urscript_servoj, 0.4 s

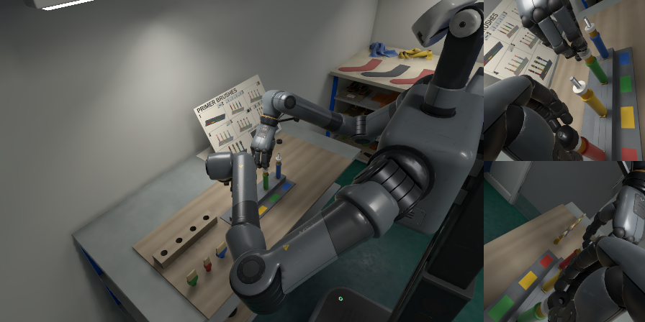R joints 32 23 -27 109 66 -93 -38, 500 -13 174, 1 0 -100, -8 100 -1, 19, tips 17 27 123, 25 62 125, 6 63 125, -13 42 57. L joints 32 67 -41 122 76 -55 -8, 515 145 155, -1 0 -100, -49 87 1, 34, tips 17 -21 124, 26 -72 125, 6 -72 125, -13 -40 66. Torso joints 750. Camera 38 711 875, 48 -61 -63, -81 -58 -6
servoj([0.5664, 0.3944, -0.4729, 1.9026, 1.1556, -1.6289, -0.6601]) # right
rq_move(204) # right
set_thumb([0.017, 0.027, 0.123]) # right
set_index([0.025, 0.062, 0.125]) # right
set_middle([0.006, 0.063, 0.125]) # right
set_ring([-0.013, 0.042, 0.057]) # right
servoj([0.5590, 1.1649, -0.7196, 2.1253, 1.3189, -0.9676, -0.1394]) # left
rq_move(164) # left
set_thumb([0.017, -0.021, 0.124]) # left
set_index([0.026, -0.072, 0.125]) # left
set_middle([0.006, -0.072, 0.125]) # left
set_ring([-0.013, -0.040, 0.066]) # left
set_torso([0.750])

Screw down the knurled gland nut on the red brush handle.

servoj([0.8572, 0.4649, -0.6469, 1.6127, 1.5743, -1.7744, -1.2202]) # right
rq_move(244) # right
set_thumb([0.017, 0.040, 0.119]) # right
set_index([0.024, 0.056, 0.123]) # right
set_middle([0.006, 0.057, 0.122]) # right
set_ring([-0.013, 0.043, 0.056]) # right
servoj([0.4293, 1.0463, -0.7650, 2.2691, 0.5456, -1.2107, 0.9103]) # left
rq_move(165) # left
set_thumb([0.017, -0.022, 0.124]) # left
set_index([0.026, -0.071, 0.125]) # left
